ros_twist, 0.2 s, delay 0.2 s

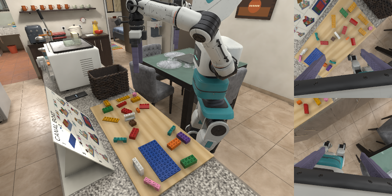R 272 -131 334, 1 0 -100, 0 -100 0, 128. L 475 273 330, 1 0 -100, 0 -100 0, 128. Base. Camera 353 1021 601, 10 -85 -52, -99 -10 -3

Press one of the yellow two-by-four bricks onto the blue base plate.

right_twist: {linear: {x: 0.000, y: 0.000, z: 0.000}, angular: {x: 0.00, y: 0.00, z: 0.00}}
right_gripper: {position: 0.128}
left_twist: {linear: {x: 0.000, y: 0.000, z: 0.000}, angular: {x: 0.00, y: 0.00, z: 0.00}}
left_gripper: {position: 0.128}
cmd_vel: {linear: {x: 0.188, y: 0.000}, angular: {z: 0.04}}
